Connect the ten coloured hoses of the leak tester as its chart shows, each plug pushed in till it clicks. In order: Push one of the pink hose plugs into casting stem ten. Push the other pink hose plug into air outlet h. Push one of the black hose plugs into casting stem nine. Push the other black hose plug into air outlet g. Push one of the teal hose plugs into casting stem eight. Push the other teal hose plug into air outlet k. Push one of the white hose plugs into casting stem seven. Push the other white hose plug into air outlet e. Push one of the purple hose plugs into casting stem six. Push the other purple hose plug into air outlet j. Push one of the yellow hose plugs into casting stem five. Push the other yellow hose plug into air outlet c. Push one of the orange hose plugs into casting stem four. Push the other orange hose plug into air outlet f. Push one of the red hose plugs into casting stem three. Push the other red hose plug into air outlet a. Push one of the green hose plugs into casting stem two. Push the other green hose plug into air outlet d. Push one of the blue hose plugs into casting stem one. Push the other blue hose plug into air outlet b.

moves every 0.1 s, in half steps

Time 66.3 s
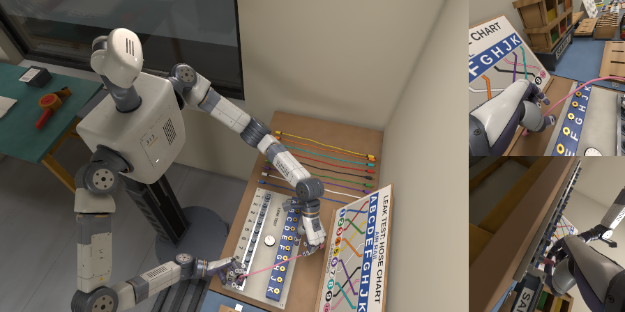C554 R486792320573526436566498575000t516538603i519559609m506546562r490543556l478542551e387724292 L540770345466593483454500589013t515473625i515433626m506456574r491460566l478461560e504732445

L544488608500504500500e521502585
L534494613e514504593
L533494614
L533496614
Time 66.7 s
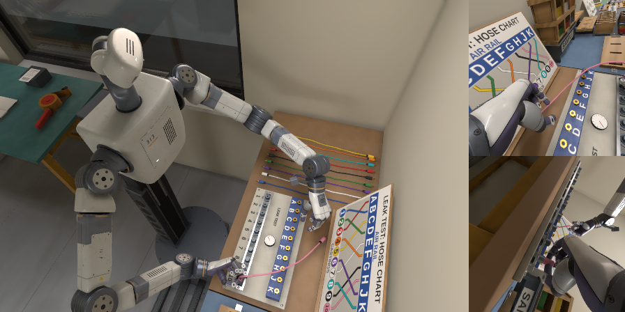C554 R486792320573526436566498575000t516538603i519559609m506546562r490543556l478542551e387724292 L548769367466593483455500589013t515473625i515433625m506456574r491460566l478461560e507733462

L534496613500502500500
L533496611
L533496611
L531496610502502501500
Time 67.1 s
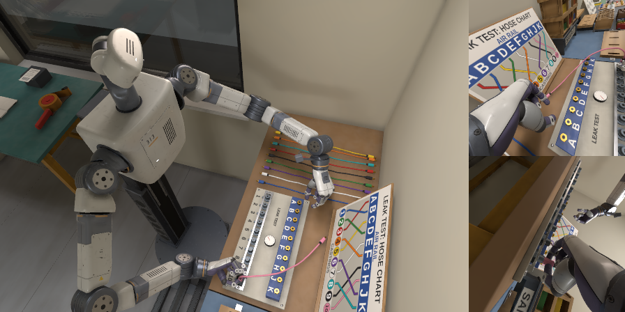C554 R486792320573526436566498575000t516538603i519559609m506546562r490543556l478542551e387724292 L553768387466593483456500590013t515473625i515433625m506456574r491460566l478461560e506732478

L531496602
L525496589
L522498575
L513498552
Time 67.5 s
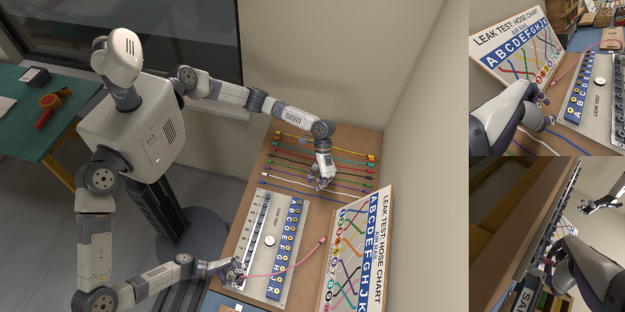C554 R486792320573526436566498575000t516538603i519559609m506546562r490543556l478542551e387724292 L559767406466593484457500590013t515473625i515433625m506456574r491460566l478461560e505730489

L507498525500502500500
hold
Rt503521486
L498500499
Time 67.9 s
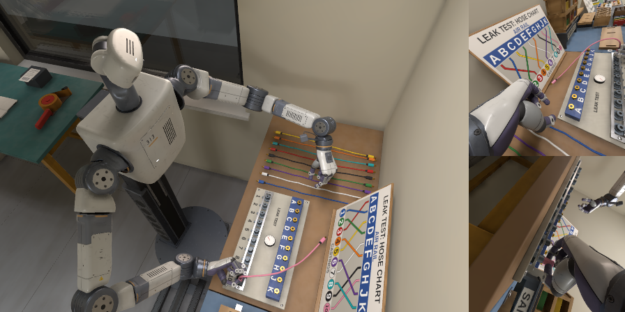C554 R486792320573526436566498575000t516538603i519559609m506546562r490543556l478542551e387724292 L560767408466593484457500590013t515473625i515433625m506456574r491460566l478461560e505730490

R498496499
R498492499
R498488499
R498484499
R498480499
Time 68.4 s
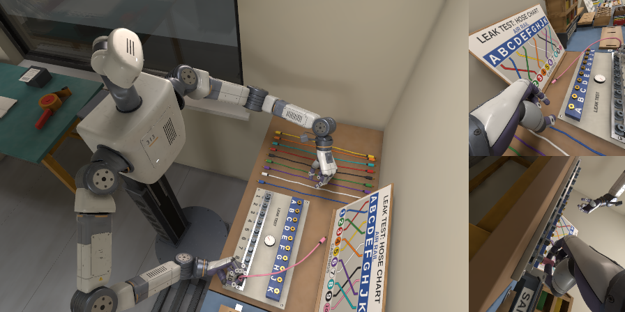C554 R486791320573526436566499575000t516538603i519559609m506546562r490543556l478542551e387724292 L560767408466593484457500590013t515473625i515433625m506456574r491460566l478461560e505730490

R498478499
R497482500500500503500
R499478502t505519488i505475481
R500474500t505515492i504479486m500500499r500501499l500501499
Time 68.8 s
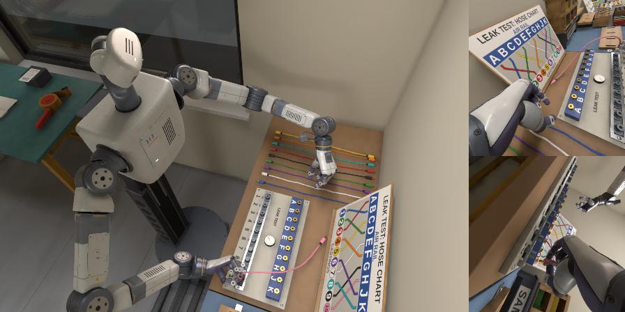C554 R486786320572526436566499575000t511538603i519558608m506546562r490543556l478542551e386721291 L559767408466593484457500590013t515473625i515433625m506456574r491460566l478461560e505730490

R499480502t505511494i503483489m500500498r500501498
Rt506507497i502488493m500500499
Rt506508496r500500499
Rm500500501r500500501
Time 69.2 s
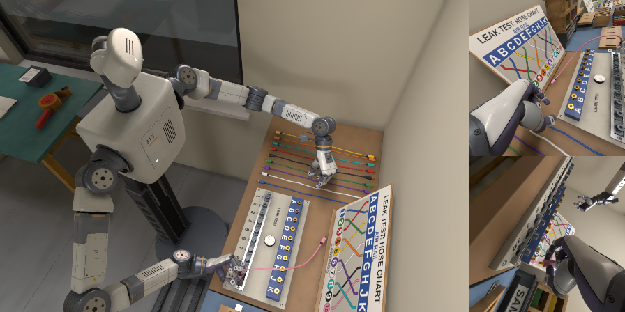C554 R486784320572526436566499575000t511538603i522557608m506546561r490544554l478543550e385720290 L559767408466593484457500590013t515473625i515433625m506456574r491460566l478461560e505730490

Ri499489494l501499501
hold
hold
R500480500 L499470502t500502500i500498500
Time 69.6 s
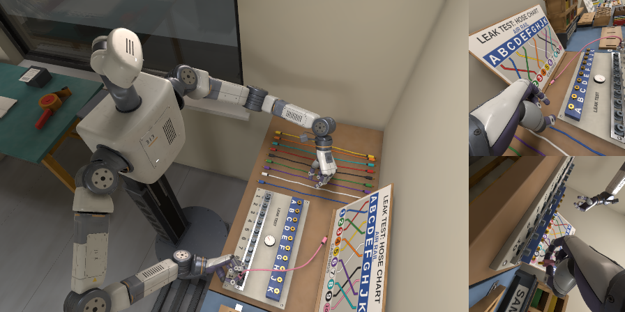C554 R486784320572526436566499575000t511538603i522557609m506546562r490544555l478542550e385720290 L559767408466593484457500590013t515473625i515433626m506456574r491460566l478461560e505730490

R500458500t506509496m500500501 L495444506
R501434498 L475436529498504490500
R501424498 L448454553493510481500e469486590
R510414498 L427474574491516474500
